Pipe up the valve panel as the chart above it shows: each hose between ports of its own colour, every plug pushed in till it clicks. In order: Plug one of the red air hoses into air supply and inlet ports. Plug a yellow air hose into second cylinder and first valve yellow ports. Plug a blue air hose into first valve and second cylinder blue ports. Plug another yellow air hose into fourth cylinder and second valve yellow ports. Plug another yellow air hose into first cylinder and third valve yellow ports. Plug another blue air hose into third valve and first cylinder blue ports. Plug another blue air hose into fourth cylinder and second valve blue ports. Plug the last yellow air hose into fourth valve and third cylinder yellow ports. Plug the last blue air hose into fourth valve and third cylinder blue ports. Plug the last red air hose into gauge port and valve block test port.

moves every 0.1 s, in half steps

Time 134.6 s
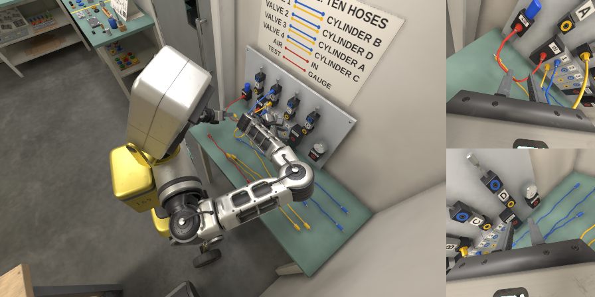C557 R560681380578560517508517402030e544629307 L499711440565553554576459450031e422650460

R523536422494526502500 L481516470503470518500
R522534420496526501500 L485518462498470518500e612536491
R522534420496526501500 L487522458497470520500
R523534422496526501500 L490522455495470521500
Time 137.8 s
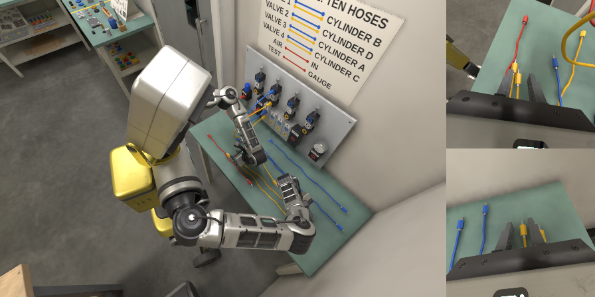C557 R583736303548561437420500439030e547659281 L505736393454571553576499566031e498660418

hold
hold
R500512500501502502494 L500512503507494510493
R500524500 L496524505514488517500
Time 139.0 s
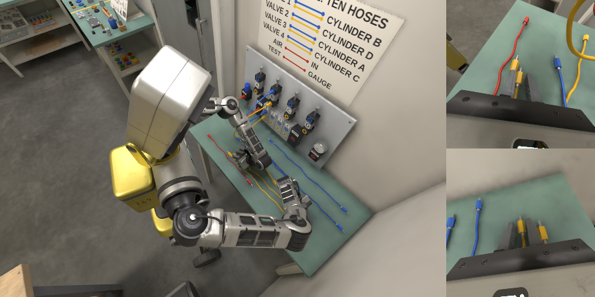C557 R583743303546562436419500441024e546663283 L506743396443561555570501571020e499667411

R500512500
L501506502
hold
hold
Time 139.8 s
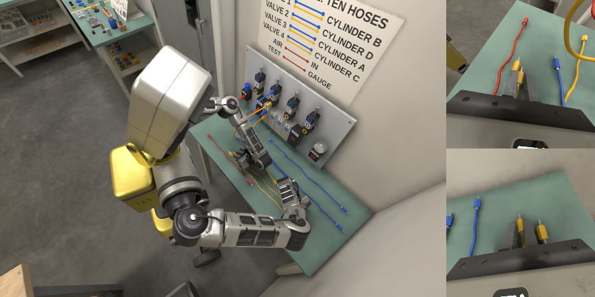C557 R583744303547562437419500441014e545664283 L507742397444561555571501571015e499667411

L516488516
L522500521
L517510517
L506514508500500500510
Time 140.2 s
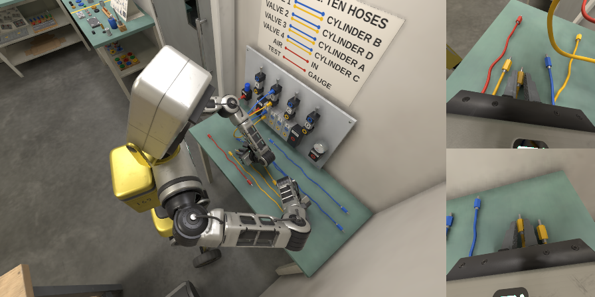C557 R583743303546562437419500441014e545664283 L510742400444562555570500571015e499666411

L501510504500502500507
L501504502
hold
hold
L500502500
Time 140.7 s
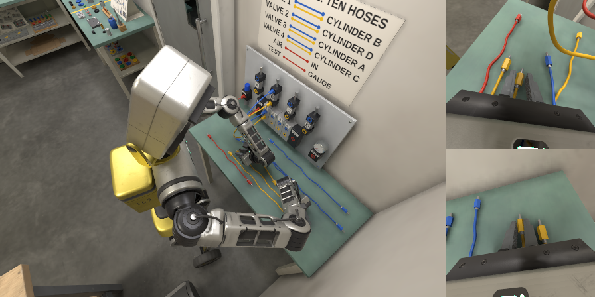C557 R583743303547562437419500441014e545664283 L510743400444562556571500571022e499667411

L500504500
L500504500
hold
hold
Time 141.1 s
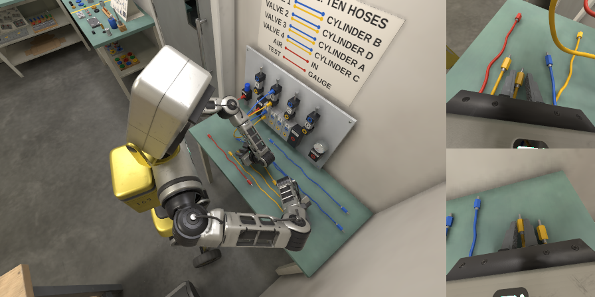C557 R583743303547562437419500441014e545664283 L510744400444562556571500571022e499667410

L500500500500500500478
hold
hold
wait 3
L500500500500500500510
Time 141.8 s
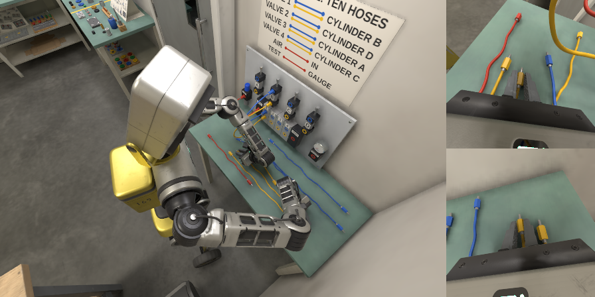C557 R583743303547562437419500441014e545664283 L510744400444562556571500571015e499667410

L500500500500500500507
hold
hold
L500500497
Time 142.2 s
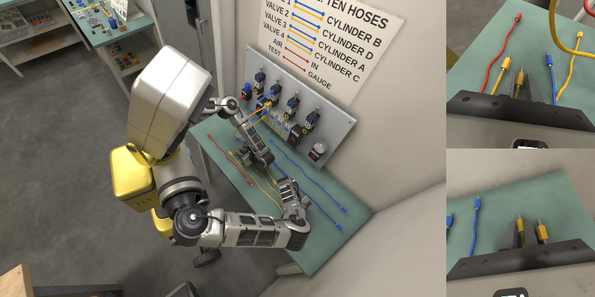C557 R583743303547562437419500441014e545664283 L510744400444562556571500571022e499667410

L505500494
L505500494
L503500498
hold
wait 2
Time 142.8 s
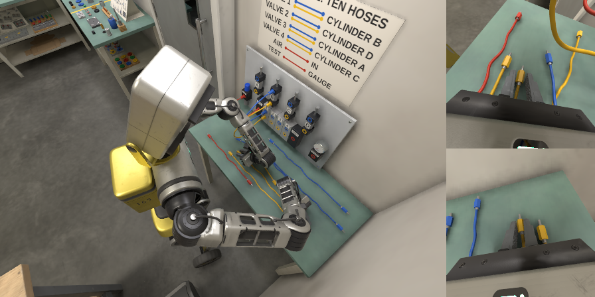C557 R583743303547562437419500441014e545664283 L511744399444562556571500571022e499668409

L500500500500500500478
hold
hold
hold
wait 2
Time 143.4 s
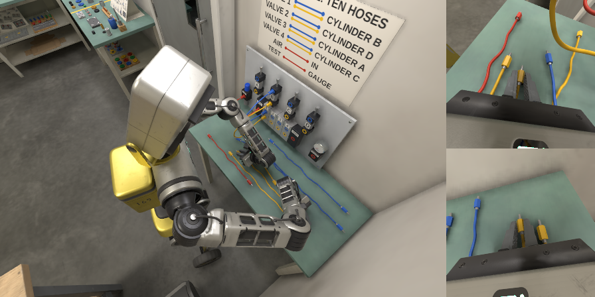C557 R583743303547562437419500441014e545664283 L511744399444562556571500571014e499668409

R492476496e506478491 L490474493e505478511
R484452492500498500500 L480450482498502501500e507462520
R477446489502494499500 L468444476497508502500e508452519
R473454487502490499500 L457452471496514505500e508456511
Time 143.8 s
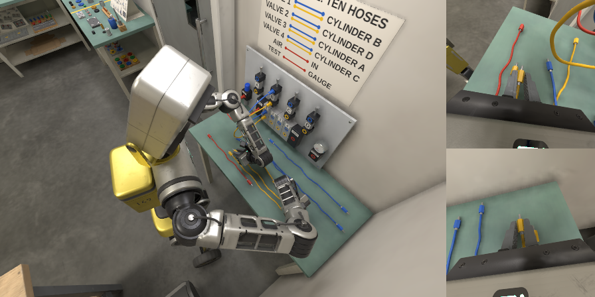C557 R579734301549562439422501438014e547658278 L506734395447562557574502567014e500661412

R476454490500484497500 L455458471494522509500e510460500
R479454495502480496500 L456462473491528511500e513456491
R483452504503476498500 L464466477492532513500e511466487
R489452513503472498500 L473468480492534513500e508478487
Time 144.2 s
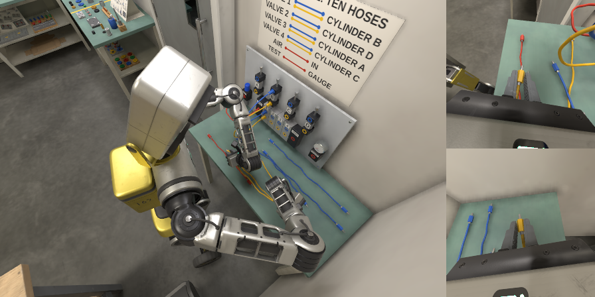C557 R575724301560562450433504426014e547650270 L497726390455562565587512548014e503652411

R494452519505472497500 L484472484493534515500e509478481
R496454525506472498500 L492476486494532516500e514464468
R496456532506472498500 L503482488494532516500e513470463
R497458537505472497500 L512486489494534516500e507488475
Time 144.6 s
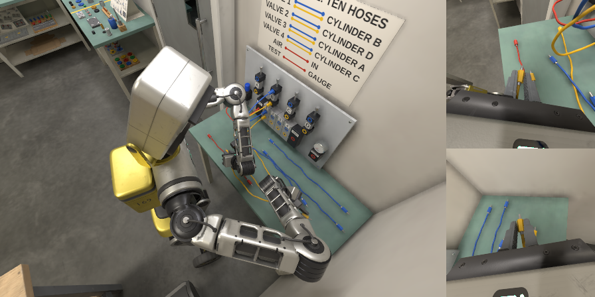C557 R574713308570563467451509413014e547643265 L497721387466560572594525524014e505646406

R499458543505474497500 L516490491496534515500e505496479
R500462549504474499500 L521492492496534515500e505498477
R501462556504472499500 L525496490499534516500e506498474
R501464560506472498500 L526498491499534516500e506494474
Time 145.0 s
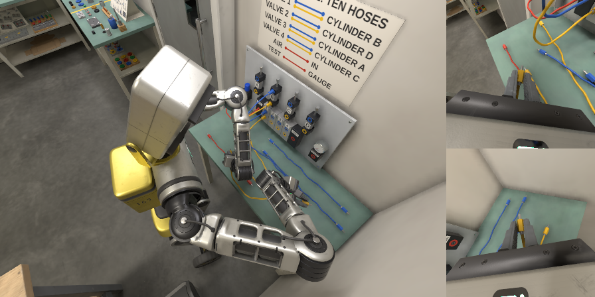C557 R574705319576563484470512405014e547637265 L501720385478558578593537499014e506645400

R503466562506472498500 L526500491498534514500
R503468562506472498500 L526502489498534514500
R502470565506472498500 L526504491500534514500
R500474566506472501500e502480516 L525504494500534514500
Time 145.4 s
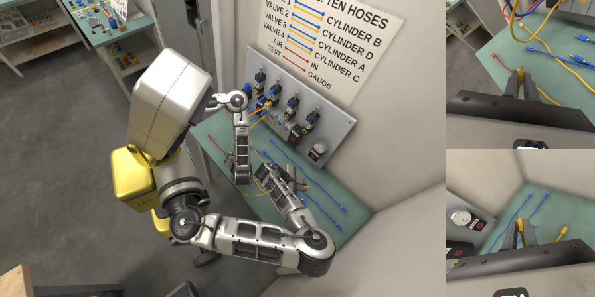C557 R574698333578562504491517402014e547634267 L507720383493557582585547475014e507644395

R500476566506474501500e503480518 L529504499502534516500
R501480563506474501500 L532506504503534515500e500506490
R499484560506472501500 L535506507506534515500e500508500
R499482560506472498500 L537504513509532516500e501498494
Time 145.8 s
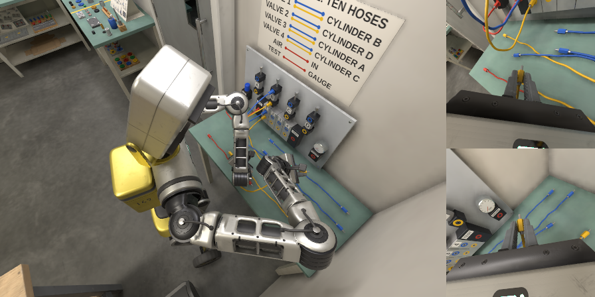C557 R574694347575562522512521403014e547631270 L514721384507554584569558457014e507645393

R497484558506474498500 L543500519512532513500
R496486557506476501500 L546500523514532512500
R496490557504476502500 L552502532517530513500
R496492557506476501500e502492516 L556502541518530512500e496506515
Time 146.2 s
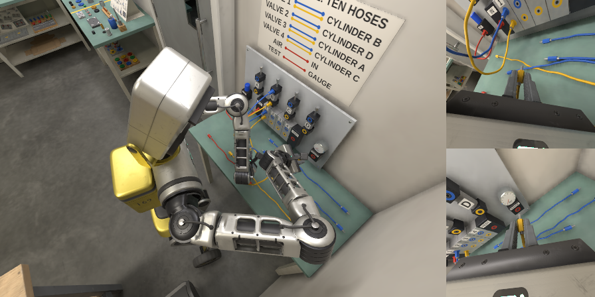C557 R573691360570561538529524408014e547630273 L525721390522545586551570450014e508643391

R495494558506476501500 L558500554517528510500e496514540
R494496561503474500500 L559502569516522508500e493510549
R495496565503474500500 L554500579511516505500
R496496567506474501500 L550500587507512503500e490490551
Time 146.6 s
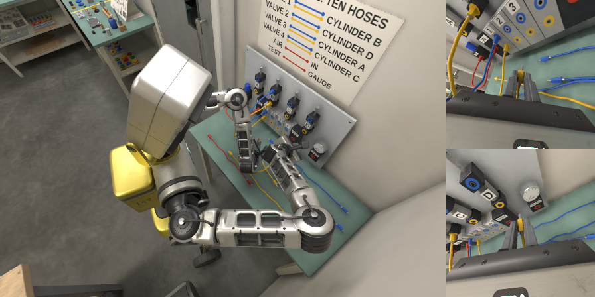C557 R572690374561560552547527416014e548629278 L538721406533538586540577451014e506644400

R498502563506478501500 L544502586e485502562
R506502557504482502500 L537500579e478512572
R511504546501486502500 L529500565e478516562
R513504535503492500500 L522500551e481512546
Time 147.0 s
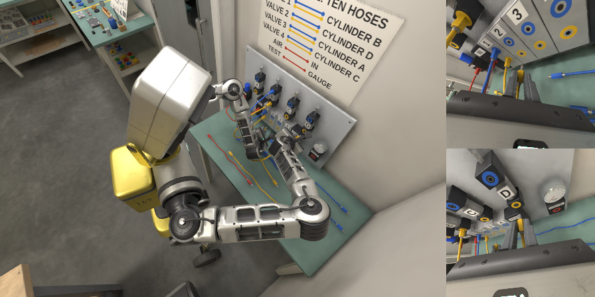C557 R574691386553559561557529423014e548630285 L545722422534538586539578451014e502646414

R512506521 L516498533e487512529
R511506512500498500500 L510498517e493510515
R506504505 L505502507e498506504
L501500502e500502500
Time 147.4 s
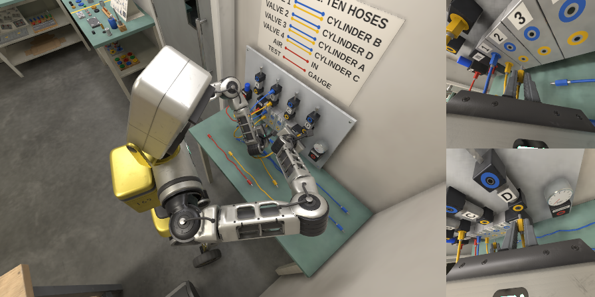C557 R576692388552559562557529424014e548631287 L547722426534538586539578451014e500648419

Le500502500
hold
hold
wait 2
R508500504 L509498506
